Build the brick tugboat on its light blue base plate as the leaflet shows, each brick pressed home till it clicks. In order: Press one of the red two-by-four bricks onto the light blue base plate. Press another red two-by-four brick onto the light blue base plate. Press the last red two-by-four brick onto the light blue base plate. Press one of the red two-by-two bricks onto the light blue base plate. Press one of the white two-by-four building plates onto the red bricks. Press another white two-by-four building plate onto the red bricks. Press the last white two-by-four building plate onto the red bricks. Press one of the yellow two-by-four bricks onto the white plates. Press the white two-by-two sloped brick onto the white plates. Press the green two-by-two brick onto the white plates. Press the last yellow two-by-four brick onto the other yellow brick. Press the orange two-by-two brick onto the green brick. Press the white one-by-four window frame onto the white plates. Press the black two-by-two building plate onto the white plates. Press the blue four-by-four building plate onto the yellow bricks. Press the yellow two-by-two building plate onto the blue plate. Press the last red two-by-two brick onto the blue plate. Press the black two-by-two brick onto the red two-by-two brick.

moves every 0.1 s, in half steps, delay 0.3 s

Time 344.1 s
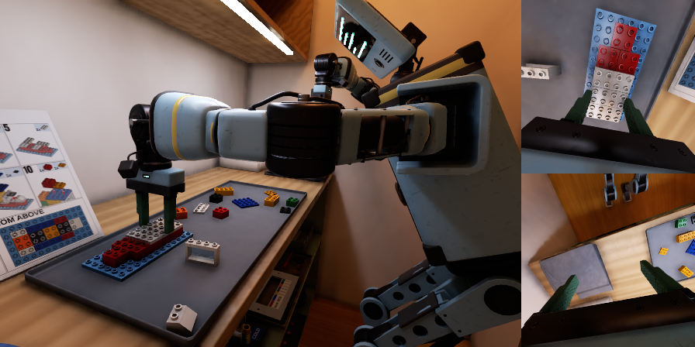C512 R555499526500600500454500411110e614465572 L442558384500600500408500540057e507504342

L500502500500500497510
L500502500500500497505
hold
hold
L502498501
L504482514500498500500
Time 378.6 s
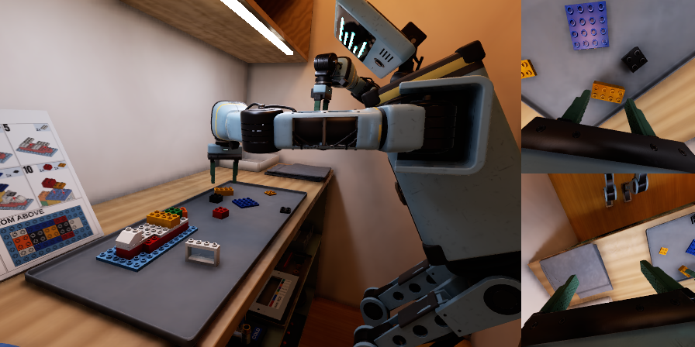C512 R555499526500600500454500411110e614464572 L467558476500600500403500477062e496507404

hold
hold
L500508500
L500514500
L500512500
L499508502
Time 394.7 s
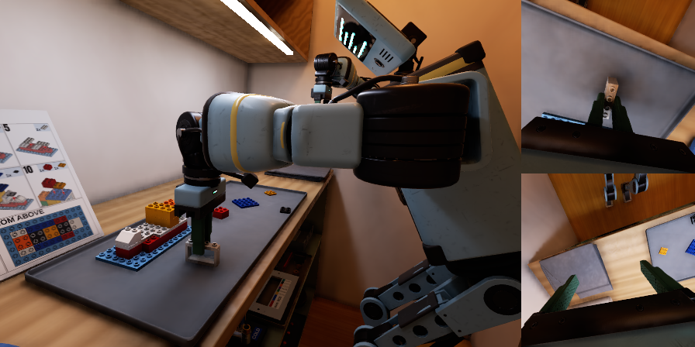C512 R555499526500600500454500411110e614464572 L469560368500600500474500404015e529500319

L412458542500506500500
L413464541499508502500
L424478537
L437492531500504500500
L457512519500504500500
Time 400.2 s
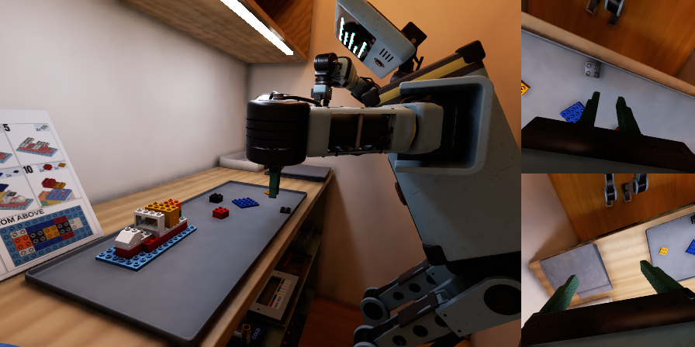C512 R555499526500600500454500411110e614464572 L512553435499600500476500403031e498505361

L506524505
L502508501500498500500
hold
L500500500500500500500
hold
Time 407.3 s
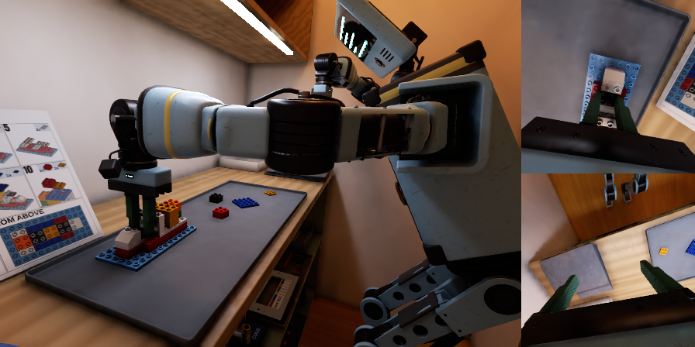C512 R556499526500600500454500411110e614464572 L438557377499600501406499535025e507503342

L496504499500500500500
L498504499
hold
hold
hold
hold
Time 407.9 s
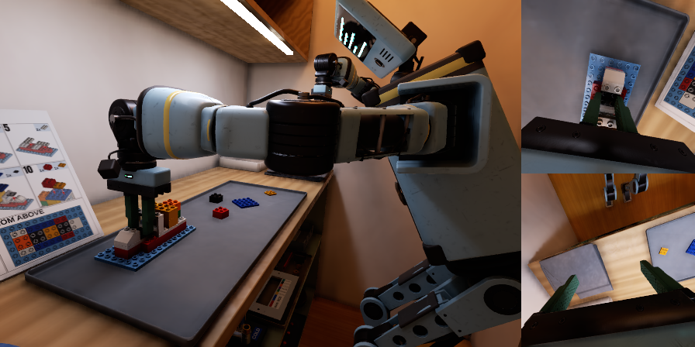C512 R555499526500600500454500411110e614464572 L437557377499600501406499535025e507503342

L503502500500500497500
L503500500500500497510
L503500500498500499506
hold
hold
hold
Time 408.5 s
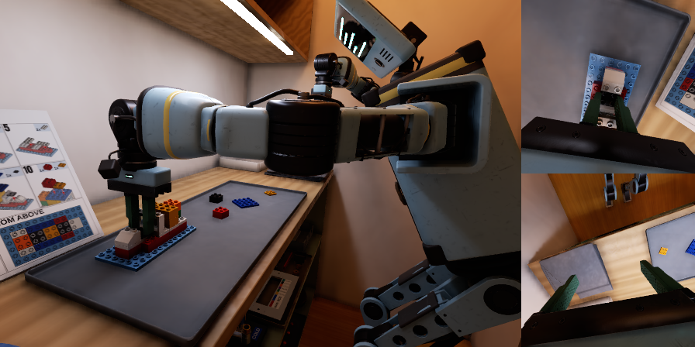C512 R555499526500600500454500411110e614464572 L438557377500600500406500535034e507503342

L500496500
L500488500
L500470500
L500450503500502500531
L511428519500504500500
L524422540501510498500
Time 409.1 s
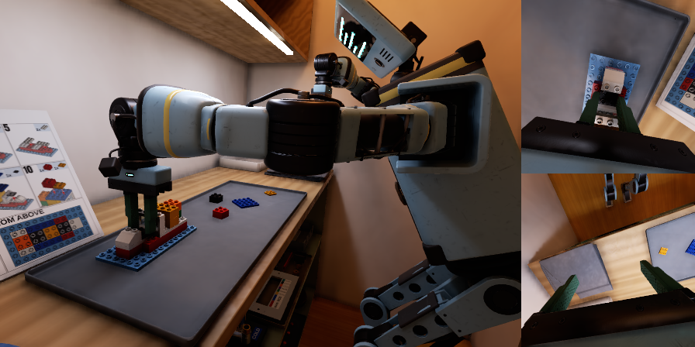C512 R555499526500600500454500411110e614464572 L438555377500600500406500535031e507502342

L541452567500516500500
L555492591500522500500e495494506
L564516603501526498500
L565522604501526498500
L567526602500526500500
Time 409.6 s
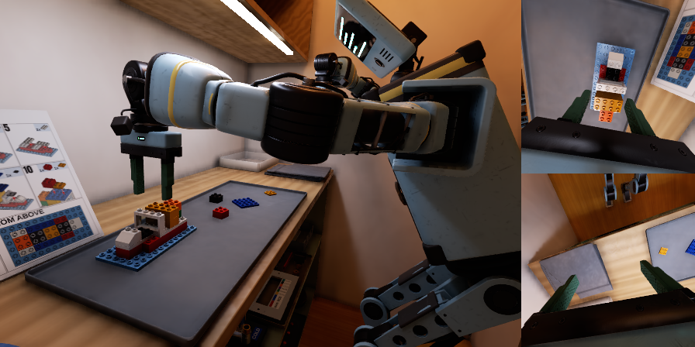C512 R555499526500600500454500411110e614464572 L445540388499600500410500543062e506498343

L565524601500526500500
L565524601501526498500e478508544
L564524603501524498500e476506552
L565524604501526498500e475510560
L563524600501526498500e477512564
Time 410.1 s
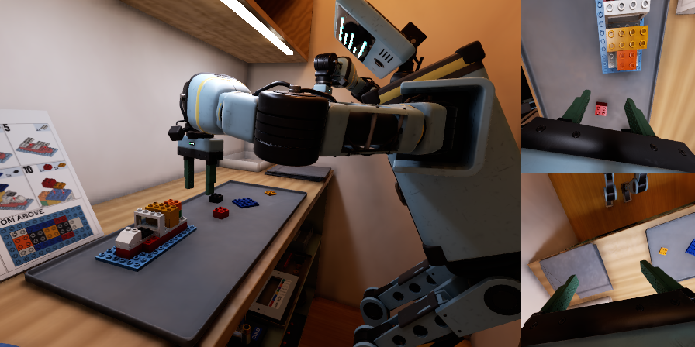C512 R555499526500600500454500411110e614464572 L463546416499600500423500564062e502501351

L560522594500524500500
L556522586500522500500
L548530572501518498500
L536536554501514498500
L521540535500508500500
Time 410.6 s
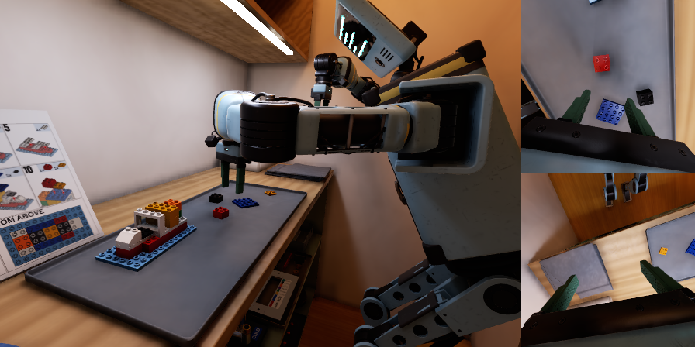C512 R555499526500600500454500411110e614464572 L480552443500600500441500580062e496504369

L510538516
L503522505
L500508500
hold
hold
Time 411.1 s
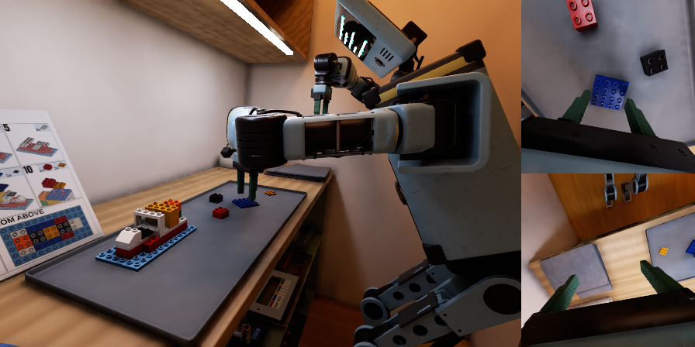C512 R555499526500600500454500411110e614464572 L488561453500600500448501585062e495509376

L500500500500502500500
hold
hold
L500508500
L500516500
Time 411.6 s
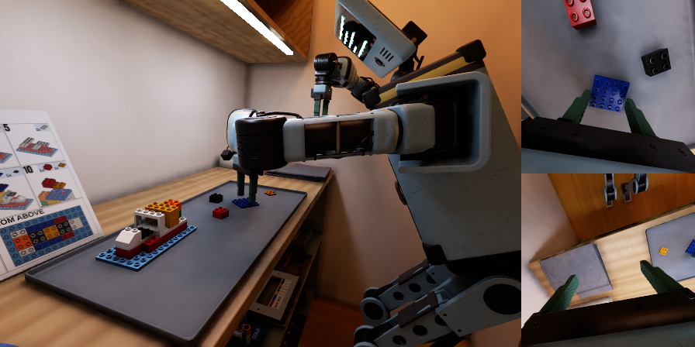C512 R555499526500600500454500411110e614464572 L487562453500600500448500586062e495509376

L499516502
L499508502502502501500
Le498494499
L501502498500500500485
hold
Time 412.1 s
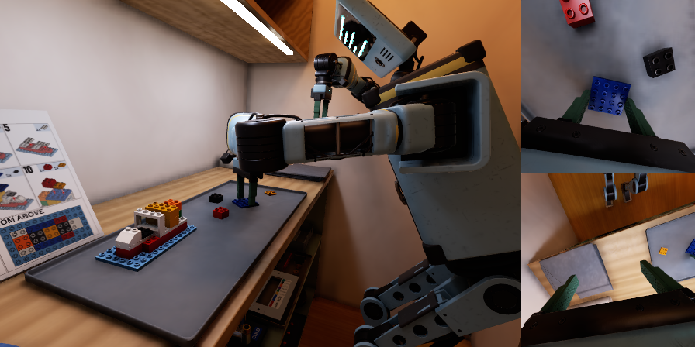C512 R555499526500600500454500411110e614464572 L487564453500600500449500586062e495511376

L500500500
hold
L498496499
L493476492500498500500
L485456480500494500500
L466448450500484500500
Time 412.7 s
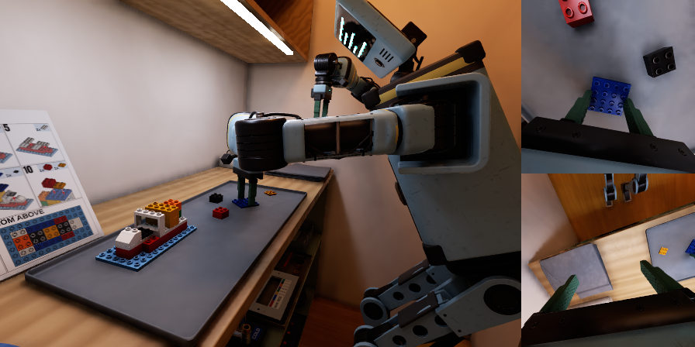C512 R555499526500600500454500411110e614464572 L487565453500600500449500586057e495510376

L447452422500476500500
L434460403500472500500
L431466398500470500500e521478429
L427468395500468500500e524478432
L429470397500468500500e522482444
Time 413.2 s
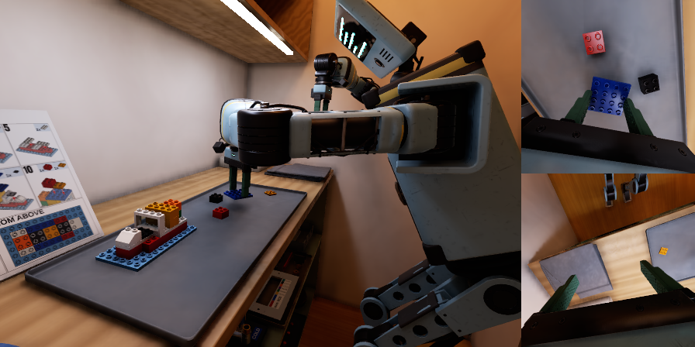C512 R555499526500600500454500411110e614464572 L478553440500600500438500578057e497505363

L427470395498468499500e521486455
L429468397497470500500e519488464
L432470399499470502500e517488470
L437476406499472502500e513490477
L444486416499474502500e504488488
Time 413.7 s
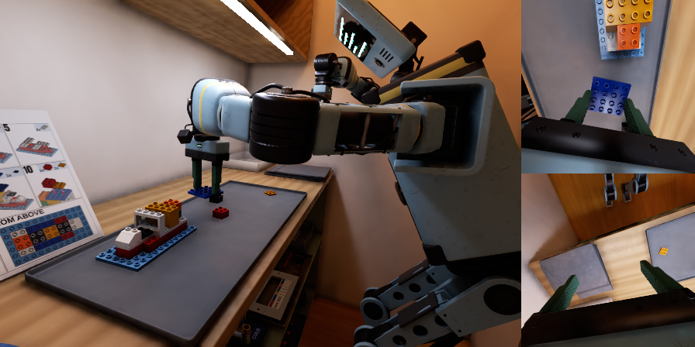C512 R555499526500600500454500411110e615464572 L458544412501600501417500556057e503500349

L454500432499480502500
L470518458499488502500
L485530477500494500500
L493524492
L498508499500498500500
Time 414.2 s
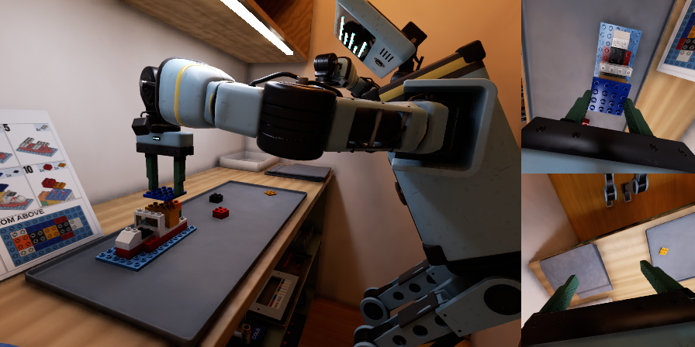C512 R555499526500600500454500411110e614464572 L443541390500600500407500536057e505498345

hold
hold
hold
hold
hold
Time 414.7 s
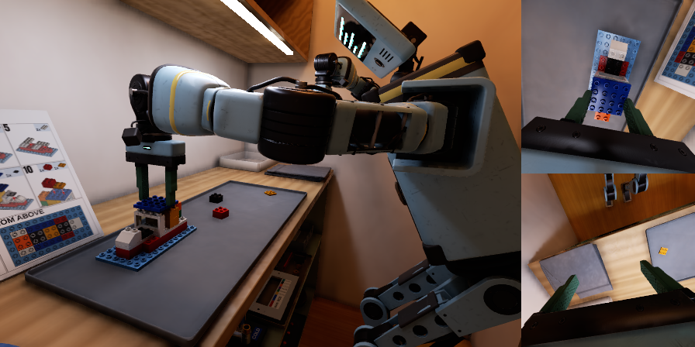C512 R555499526500600500454500411110e614464572 L442545388500600500406500533057e505499345

L500502500500502500500
L500504500
L501504498
L501506498
L500506500
L500510500
L500524500
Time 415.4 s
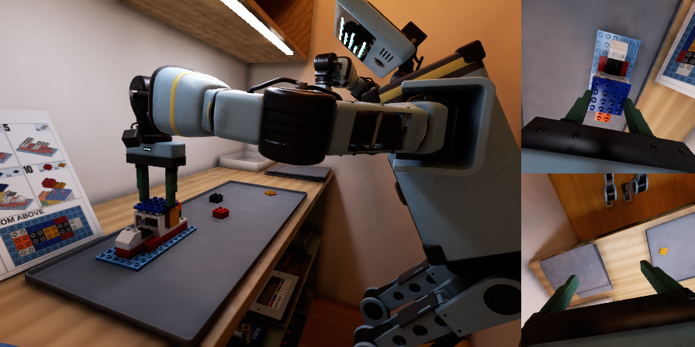C512 R555499526500600500454500411110e614464572 L442546388500600500406500534057e505500344

L500538500
L500542500498500499500
L498536499
L500520500
L500504500
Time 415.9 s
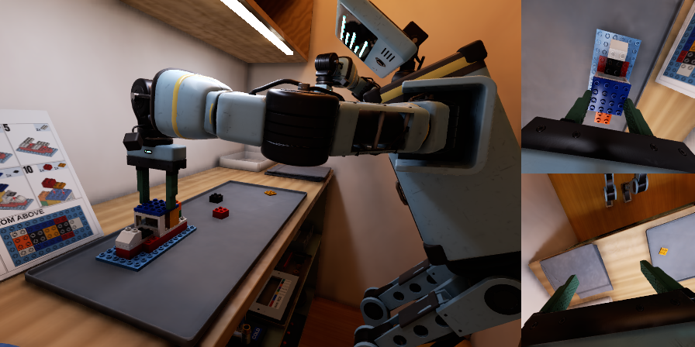C512 R556499526500600500454500411110e614464572 L442547388499600501406499534057e505501344

L500502500
hold
hold
hold
L500502500498500499510
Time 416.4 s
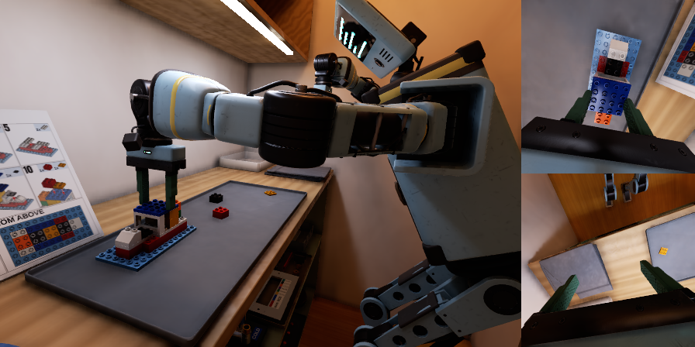C512 R555499526500600500454500411110e614464572 L442547388499600500406499534057e505501344

L500502500498500499505
hold
hold
L500498500
L500496500
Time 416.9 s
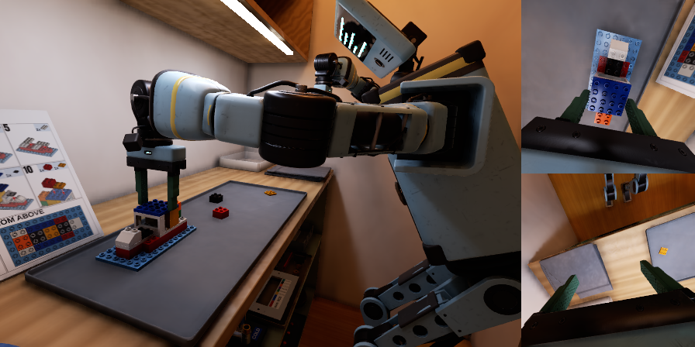C512 R555499526500600500454500411110e614464572 L442547388500600500406500534063e505501344

L500488500
L503472505500502500500
L512456517501504498469
L532464549501508498500
L553482578500514500500e497494507
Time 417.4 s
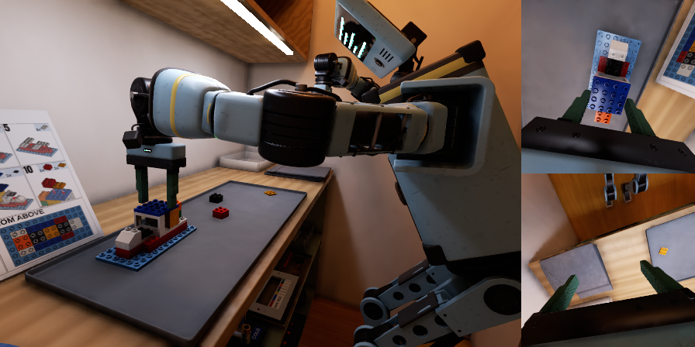C512 R555499526500600500454500411110e614464572 L442544388500600500406500535062e505500345

L564502595500516500500e492496514
L569512602500516500500
L571518600500518500500
L569516602501518498500
L571520603501518498500
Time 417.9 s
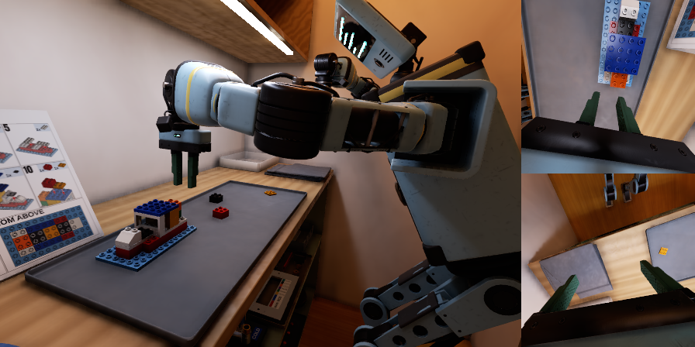C512 R555500526500600500454500411110e614465572 L457541409500600499411500546031e503499348

L571520603501518498500
L571520603500518500500e479506565
L569520602500518500500e480502573
L569518602501518498500
L572520602501516498500
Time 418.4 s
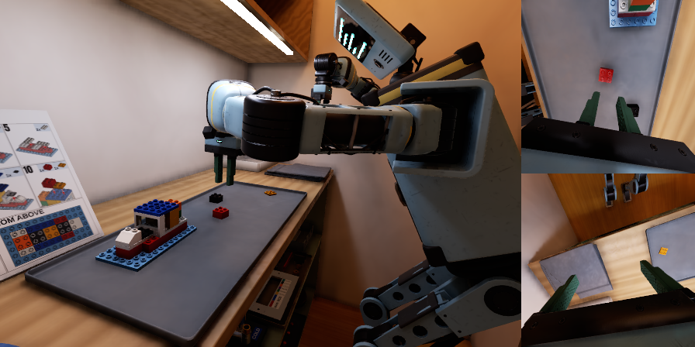C512 R555499526500600500454500411110e614464572 L476546437500600500420500561031e497502363

L571518603500516500500
L569520599500518500500e495508596
L566518597501518498500e502508594
L561518590501516498500e507508590
L554526577500512500500
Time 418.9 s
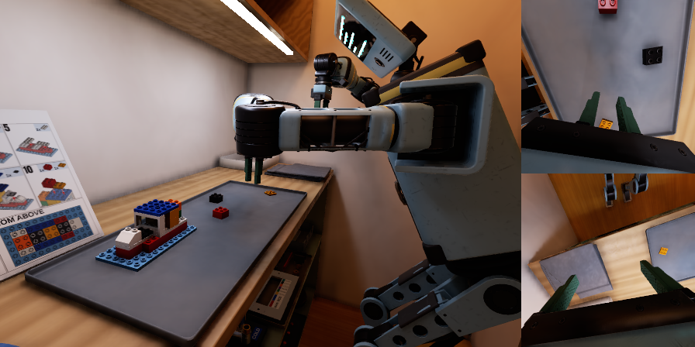C512 R555499526500600500454500411110e614464572 L496551464500600499432501573031e494504388

L542534557502510501500
L525538536
L510538516500504500500
L503524505
hold
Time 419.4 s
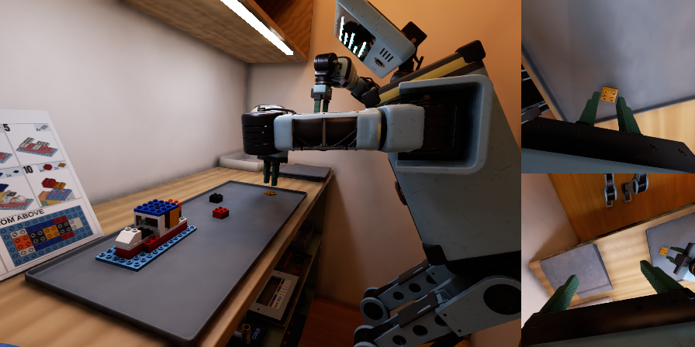C512 R555499526500600500454500411110e614464572 L509559483500600500440500580031e496508406

hold
hold
hold
L498508499
L498516499503500500500
L500516500
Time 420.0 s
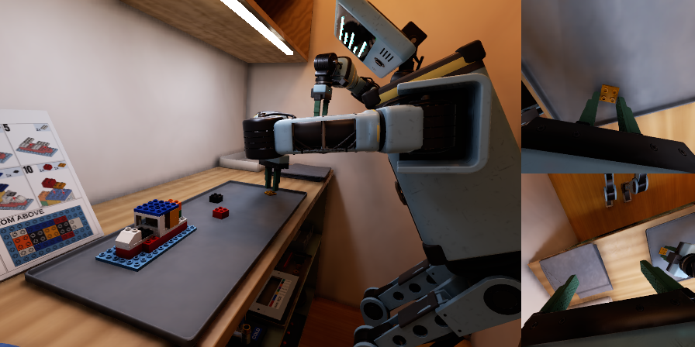C512 R555499526500600500454500411110e614464572 L509562483500600499440501580031e497510407

L500508500
hold
L500502500500500500484
hold
hold
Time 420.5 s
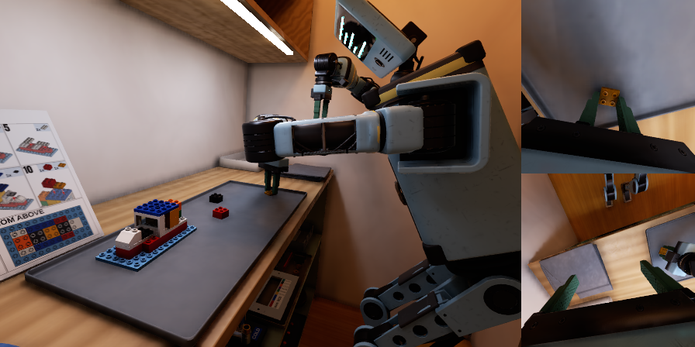C512 R555499526500600500454500411110e614464572 L509565483500600501440500580031e497512406

hold
L498498499
L493478492500498500500
L487456482500496500500
L468452451500492500500e488470452
L446460421500486500500e486472419
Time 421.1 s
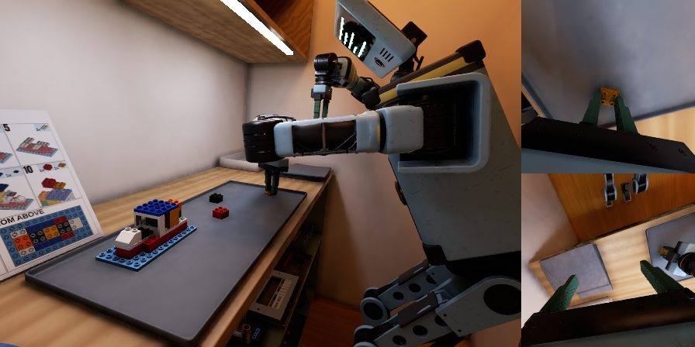C512 R555499526500600500454500411110e614464572 L508563483500600501440500580025e496511406

L432468402500484500500
L429476397498484499500
L429478397498482499500
L429478397500482500500
L432478396499482502500e515482412
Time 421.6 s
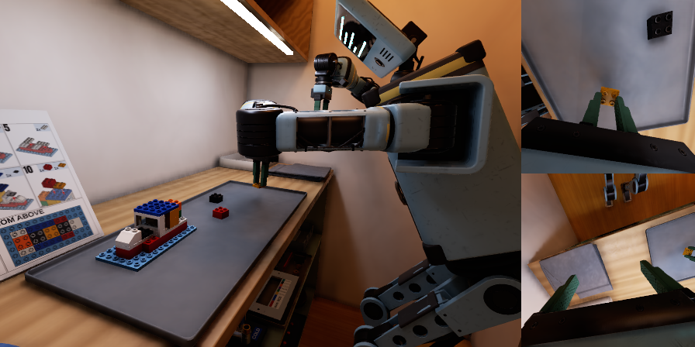C512 R555499526500600500454500411110e614464572 L494553462500600501431500572025e494505384

L432478396497482500500e518480420
L429478397498482499500e522486425
L429478397500484500500e523490434
L429478397500484500500e525490438
L427476395499482502500e523488449
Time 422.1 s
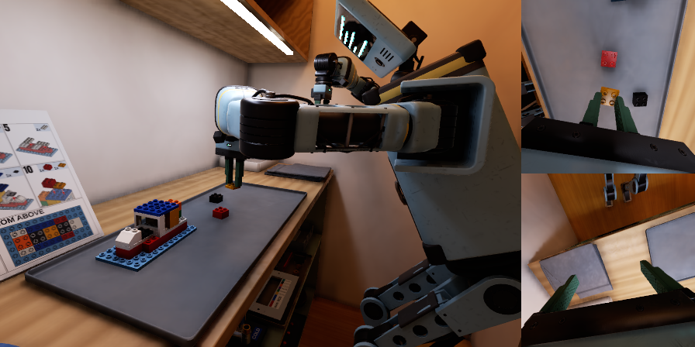C512 R555499526500600500454500411110e614464572 L474546433500600501419500559025e498501360

L429478397499482502500e521490458
L431478398500482500500e518492468
L434482401500484500500e514494476
L437484406499484502500e507490485
L446494421497486500500e502492494
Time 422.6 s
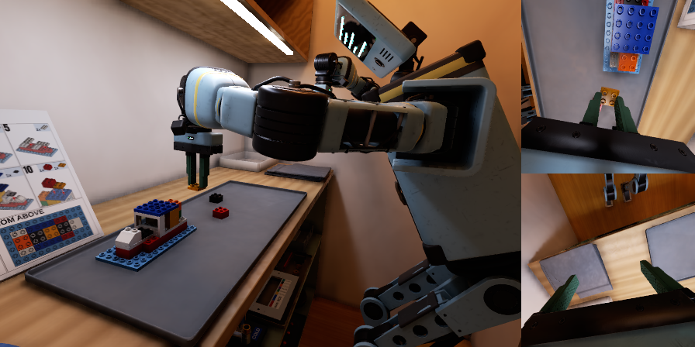C512 R555499526500600500454500411110e614464572 L455540405500600501411500545025e504499347

L456504434497488500500
L470520458499492502500
L485534477
L495524493
L498508499
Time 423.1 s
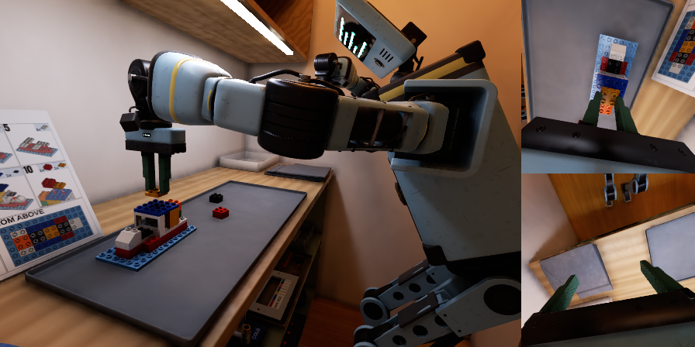C512 R555499526500600500454500411110e614464572 L441540385500600501406500534025e505498344

hold
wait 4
L502502501
hold
L502504501
L502506501
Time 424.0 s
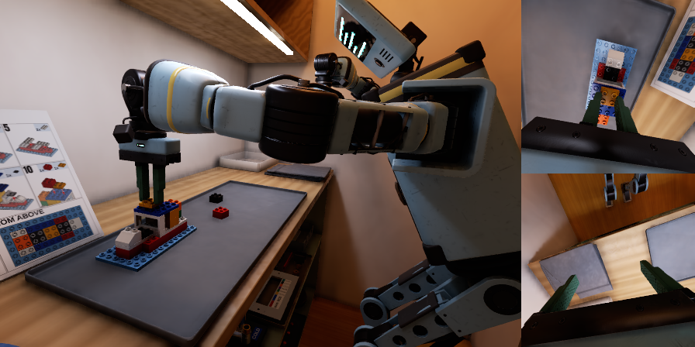C512 R555499526500600500454500411110e614464572 L440543384500600500406500534025e506499344

L500508500
L500510500
L500518500
L500528500
L500526500
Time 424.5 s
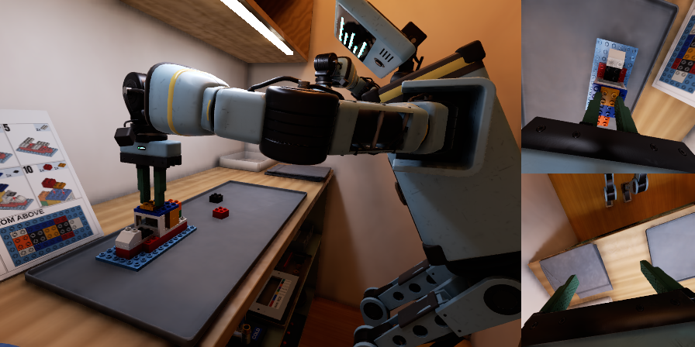C512 R555499526500600500454500411110e614464572 L441545385500600500406500534025e506499344

L500522500
L500512500
L500504500
L500502500
hold
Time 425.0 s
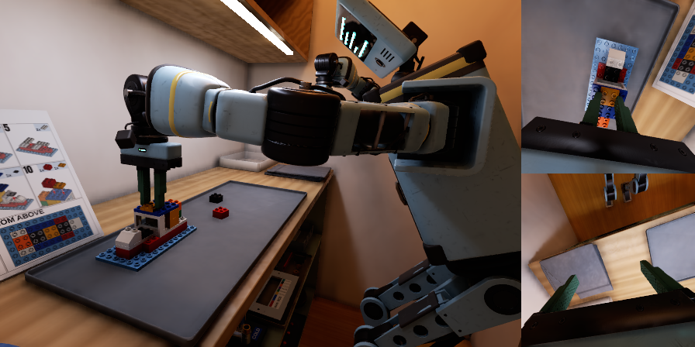C512 R556499526500600500454500411110e614464572 L441545385499600501406499534025e506500344

hold
L500502500500500500510
L500502500500500500506
hold
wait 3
L500500500
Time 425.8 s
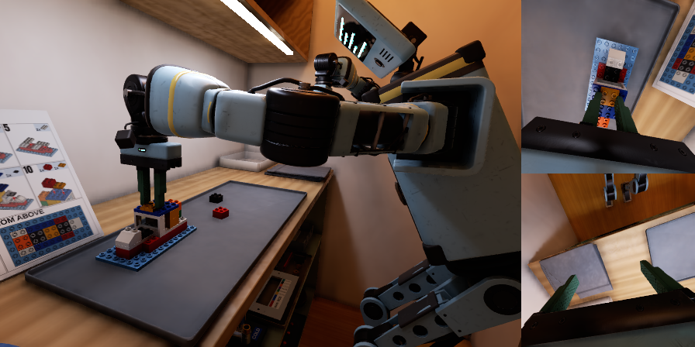C512 R555499526500600500454500411110e614464572 L441545385499600501406499534031e506500343

L500496500
L503482505
L509462515500502500500
L527466537500506500512
L550494569500510500500
L565518591498512499500e498506506
L572532599500514500500e492506514
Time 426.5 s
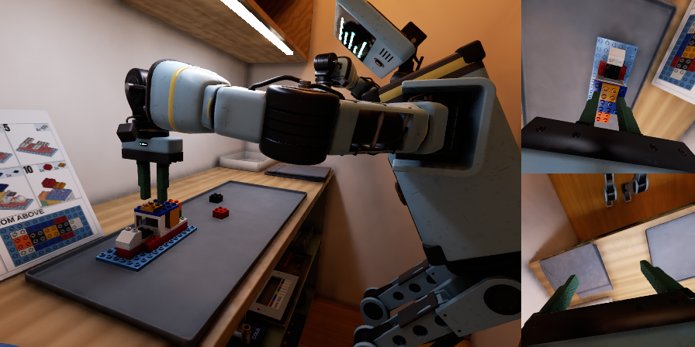C512 R555499526500600500454500411110e614464572 L442540387500600501406499535033e506498344

L572538599501514498500e488510521
L570538595501512498500
L560538584501512498500
L550542566500510500500
L537544550500506500500
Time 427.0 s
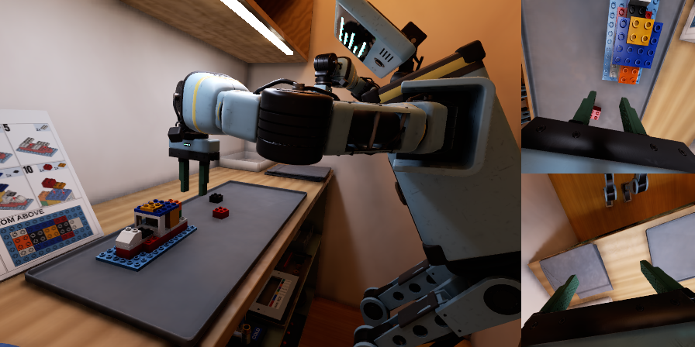C512 R555499526500600500454500411110e614464572 L461547412500600500411500546043e503501348

L521542528501504498500
L510534513
L503516503
hold
hold
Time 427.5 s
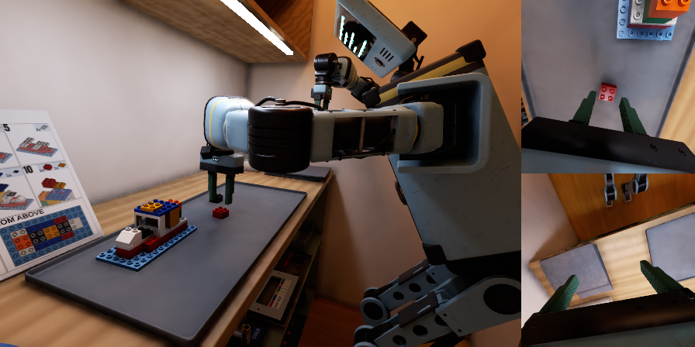C512 R555499526500600500454500411110e614464572 L471558425500600500414500552043e501506354

hold
hold
L498514499
L500526497
L501524498
L500512500
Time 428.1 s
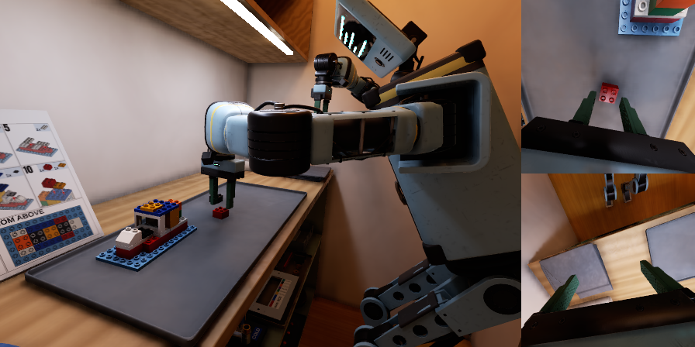C512 R555499526500600500454500411110e614464572 L472559426500600501415500552043e501507354

L500504500
L500502500499500502478
hold
hold
hold
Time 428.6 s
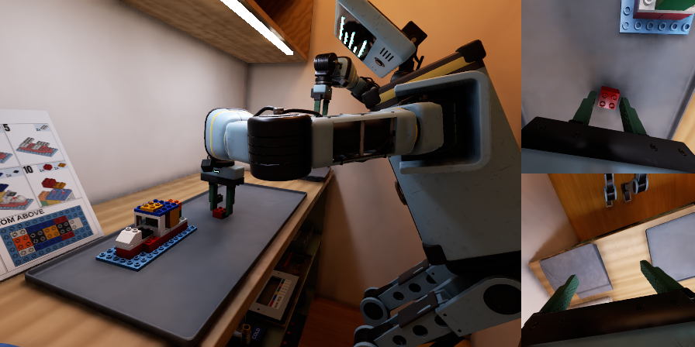C512 R555499526500600500454500411110e614464572 L471563425500600500415500552043e501508354

L500496500
L495476496e498484499
L489456488500498500500
L472442465501494498500
L454438442501490498500
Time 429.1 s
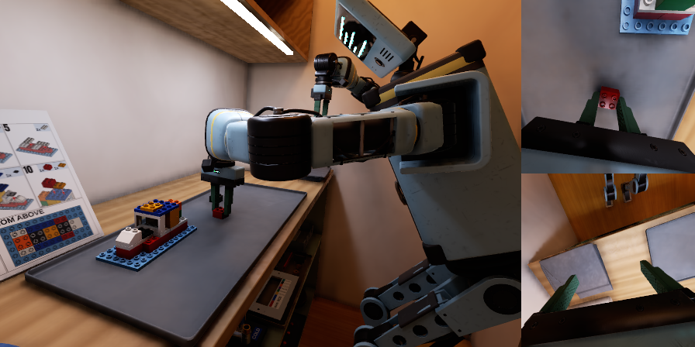C512 R555499526500600500454500411110e614464572 L472563425500600500415500552030e501507354

L440442428500488500500
L432448422500486500500
L435456425498486499500
L440458428499486502500e506480489
L448468437499488502500e501478496
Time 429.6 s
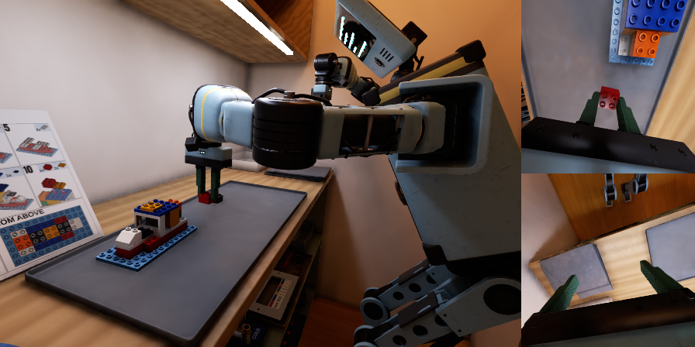C512 R555499526500600500454500411110e614464572 L460547412500600501411500545030e504501348

L454480445499490502500
L469502462
L480516477499496502500
L493518489
hold
